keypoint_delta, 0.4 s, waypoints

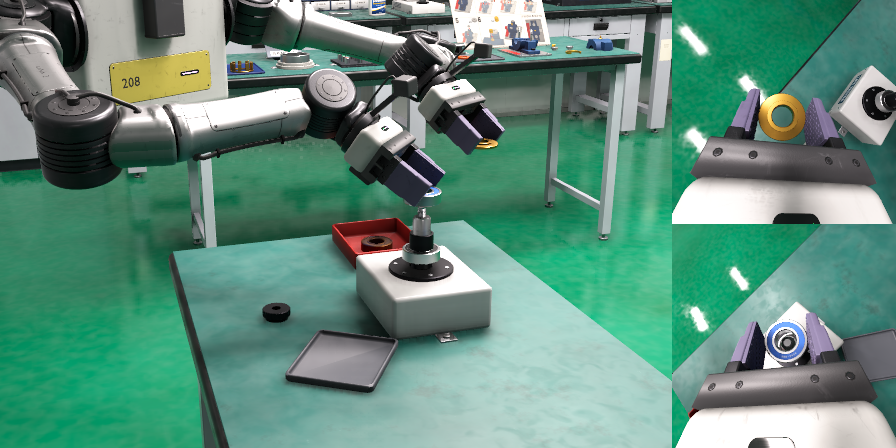R 112 337 1134, 75 57 -32, -39 0 -92, 51. L 227 333 1376, 59 60 -53, -67 0 -74, 55. Base. Camera 521, -1 33 95, 100 2 0

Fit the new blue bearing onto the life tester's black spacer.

R500523501497499491504499509 L500500500507499507494499493 B500500500
